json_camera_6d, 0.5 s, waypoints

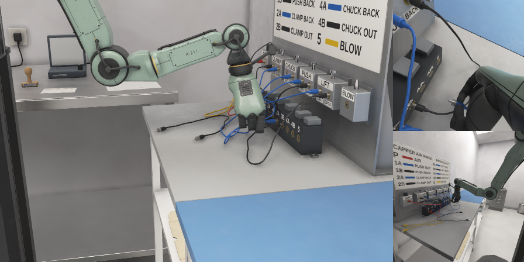R 168 -13 1363, 14 66 74, 11 73 -67, 0, tips 22 43 127, 25 67 130, 8 54 76, -14 52 68. Base. Camera 477, -1 -95 -32
{"arm": {"position": [0.168, -0.013, 1.363], "rotation": [0.985, -0.171, -0.031, 0.106, 0.731, -0.674], "gripper": 0.000, "thumb": [0.022, 0.043, 0.127], "index": [0.025, 0.067, 0.130], "middle": [0.008, 0.054, 0.076], "ring": [-0.014, 0.052, 0.068]}, "base": [0.000, 0.000, 0.000]}

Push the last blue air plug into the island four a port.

{"arm": {"position": [0.218, 0.008, 1.380], "rotation": [0.983, -0.178, -0.032, 0.110, 0.727, -0.678], "gripper": 0.000, "thumb": [0.026, 0.063, 0.116], "index": [0.029, 0.048, 0.118], "middle": [0.008, 0.055, 0.076], "ring": [-0.014, 0.052, 0.068]}, "base": [0.000, 0.000, 0.000]}
